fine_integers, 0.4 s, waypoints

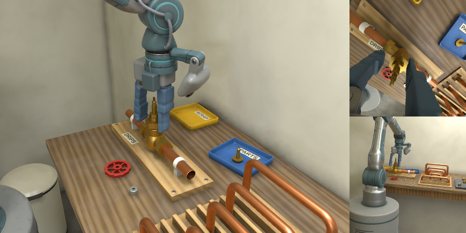R 471 -64 91, 0 1 -100, 41 -91 0, 53. Camera 164 -662 458, 44 77 -46, 87 -49 0
47145,-6375,9078,-30666,-6625,-77,5343

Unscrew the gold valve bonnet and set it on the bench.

47138,-6309,9070,-30713,-6624,-64,1260
